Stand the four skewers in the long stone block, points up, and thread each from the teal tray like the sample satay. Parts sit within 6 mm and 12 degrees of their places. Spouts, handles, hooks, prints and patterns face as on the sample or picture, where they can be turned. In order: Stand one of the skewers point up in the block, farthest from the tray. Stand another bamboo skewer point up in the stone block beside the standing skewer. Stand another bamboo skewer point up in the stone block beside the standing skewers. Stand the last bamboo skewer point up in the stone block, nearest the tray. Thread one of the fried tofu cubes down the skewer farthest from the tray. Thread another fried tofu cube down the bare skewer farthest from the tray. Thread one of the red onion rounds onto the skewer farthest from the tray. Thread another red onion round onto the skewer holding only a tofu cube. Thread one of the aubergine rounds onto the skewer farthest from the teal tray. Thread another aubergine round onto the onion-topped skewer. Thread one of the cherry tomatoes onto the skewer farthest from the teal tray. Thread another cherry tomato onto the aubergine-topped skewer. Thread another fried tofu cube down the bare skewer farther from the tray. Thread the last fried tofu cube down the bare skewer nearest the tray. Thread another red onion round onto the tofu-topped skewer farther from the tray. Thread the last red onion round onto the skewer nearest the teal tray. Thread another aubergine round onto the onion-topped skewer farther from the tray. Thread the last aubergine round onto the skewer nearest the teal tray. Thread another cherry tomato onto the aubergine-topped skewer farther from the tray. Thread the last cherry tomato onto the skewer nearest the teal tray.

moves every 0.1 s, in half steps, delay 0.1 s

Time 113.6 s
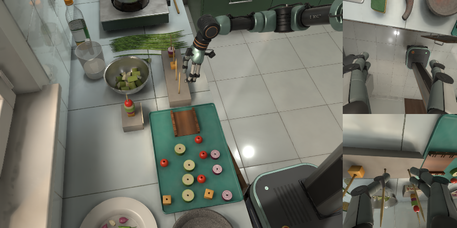C556 R511727451468593482532493406042t500470645i512530647m488529647e607679477 L589685256500600500476500597126t500575645i512426647m488426647e651577246

R521502394501470498500
R526504392501468498500
R529506395501470498500
R535508396501470498500
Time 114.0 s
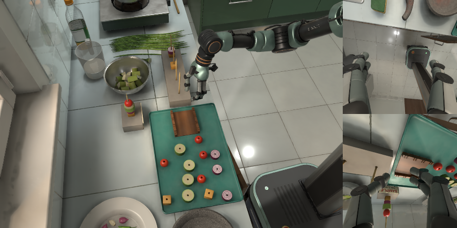C556 R515728427474594476553493416042t500470645i512530647m488529647e605691462 L589685256500600500476500597126t500575645i512426647m488426647e651577246

R537510396501470498500
R540512400501470498500
R540512400503470499500
R543512399503470499500
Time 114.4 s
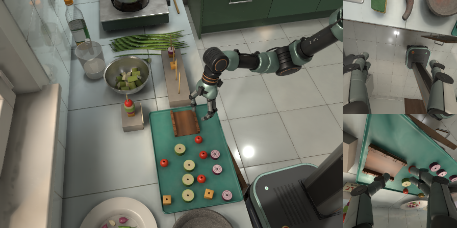C556 R523730404481594472571493430042t500470645i512530647m488529647e606700442 L589685256500600500476500597126t500575645i512426647m488426647e651577246

R543512399501470498500
R541518402501470498500
R540524406503472499500
R529532434503480499500
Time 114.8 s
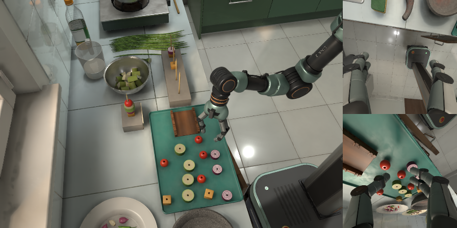C556 R533734379490595469586493450042t500470645i512530647m488529647e612705413 L589685256500600500476500597126t500575645i512426647m488426647e651577246

R517538464500488500500
R507528488
hold
R501498503
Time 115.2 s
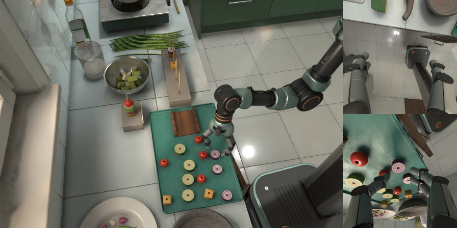C556 R536741372492595469590493457042t500470645i512530647m488529647e615705408 L589685255500600500476500597126t500575645i512426647m488426647e651577246

hold
R502498501
hold
R500500504
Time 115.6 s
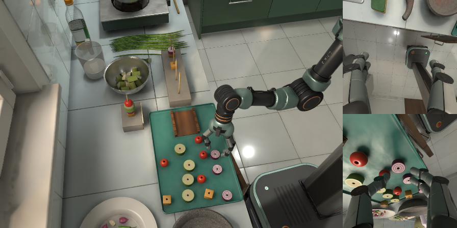C556 R536741372492595469590493457042t500470645i512530647m488529647e615705408 L589685255500600500476500597126t500575645i512426647m488426647e651577246

hold
hold
R501498503
hold
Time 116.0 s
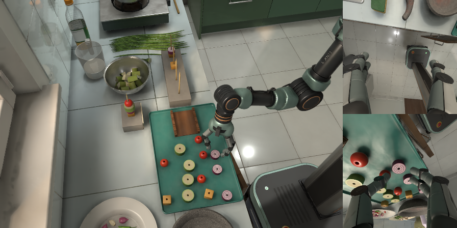C556 R536741372492595469590493456042t500470645i512530647m488529647e615705408 L589685256500600500476500597126t500575645i512426647m488426647e651577246

hold
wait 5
R502516501
R502532501
R500538500
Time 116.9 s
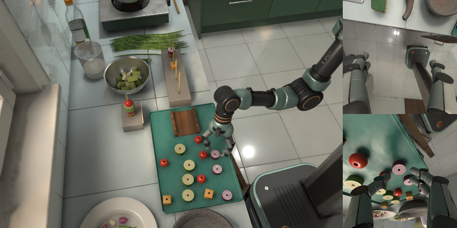C556 R536743372492595469590493456042t500470645i512530647m488529647e615705409 L589685255500600500476500597126t500575645i512426647m488426647e651577246

R499532497
R501518498
R502504501
hold
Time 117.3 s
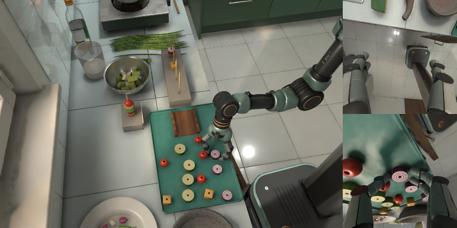C556 R535749371492595469590494457042t500470645i512529647m488529647e616705409 L589685256500600500476500597126t500575645i512426647m488426647e651577246

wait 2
R499502502t500505500i500495500m500495500
hold
Rm500495500
Rt500505500i500495500m500495500
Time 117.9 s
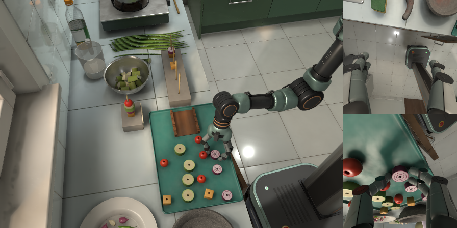C556 R535749371492595469590493457036t500474645i512528647m488525647e616705409 L589685255500600500476500597126t500575645i512426647m488426647e651577246

Rt500505500i500495500m500495500
R501498503t500505500i500495500m500495500
R500478504t500499500i500494500m500500499
R498452510500502500500t500501500i500499500m500499500
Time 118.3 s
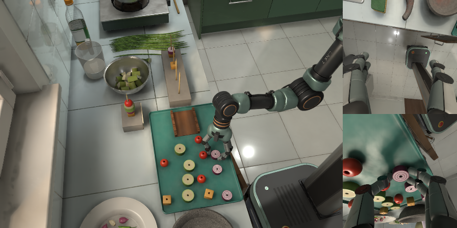C556 R535747371492595469590493456029t500477646i512524647m488522647e616705409 L589685255500600500476500597126t500575645i512426647m488426647e651577246

R491436533500508500500t500505498i500498499m500497499
R482434560500514500500t500510497i500496498m500494499
R474442582500520500500t500508498m500495499
R471450594500524500500m500495499
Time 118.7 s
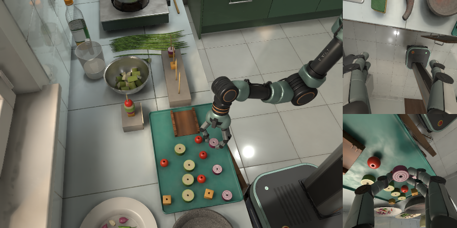C556 R531734382489595470585493448028t500478645i512524646m488521647e610705419 L589685255500600500476500597126t500575645i512426647m488426647e651577246

R468454601500524500500
R469454599500524500500m500494498
R467454599500526500500
R469456598500524500500i500495499
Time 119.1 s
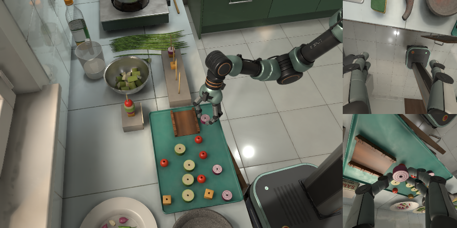C556 R525726401485595473575493434027t500478645i512524646m488521646e605701436 L589685256500600500476500597126t500575645i512426647m488426647e651577246

R470456596500524500500t500507498
R468454597499526502500
R469456598499524502500
R469456598500524500500
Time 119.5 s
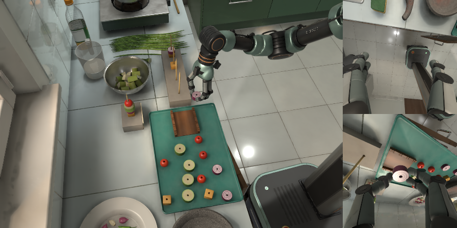C556 R517716423479595476561493421027t500478645i512524646m488521646e600691457 L589685256500600500476500597126t500575645i512426647m488426647e651577246

R470454596500524500500
R469454593500524500500t500508498i500495499
R469454598502524501500
R469458598502526501500t500508497m500494498
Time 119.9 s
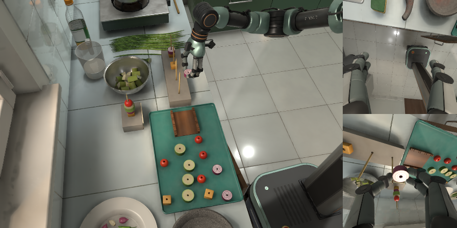C556 R510706444476595480546493411027t500478646i512524646m488521646e598678472 L589685256500600500476500597126t500575645i512426647m488426647e651577246

R469462598500526500500i500494498
R469466599500526500500t500508497m500493498
R468476601501526503500
R469484599501526503500
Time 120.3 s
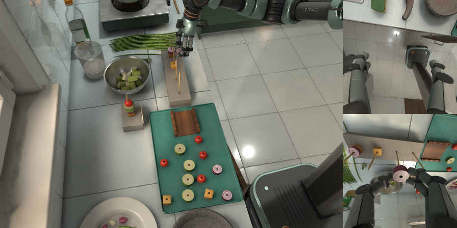C556 R501699468472595486526493404027t500479645i512524646m488521646e594666479 L589685256500600500476500597126t500575645i512426647m488426647e651577246

R474490582502522501500
R481496557502516501500
R493500527
R501498509
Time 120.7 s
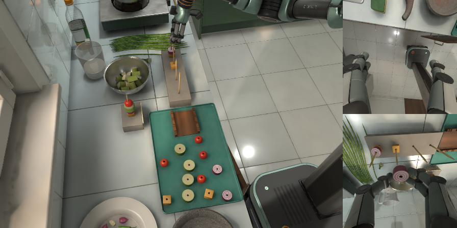C556 R497698482470595489514493401027t500479645i512524646m488521646e591663479 L589685256500600500476500597126t500575645i512426647m488426647e651577246

hold
hold
hold
hold
R501498496
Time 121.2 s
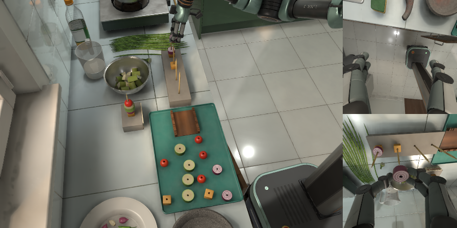C556 R497698482470595490514494401027t500479645i512524646m488521646e591663479 L589685256500600500476500597126t500575645i512426647m488426647e651577246

hold
R503496497
hold
hold
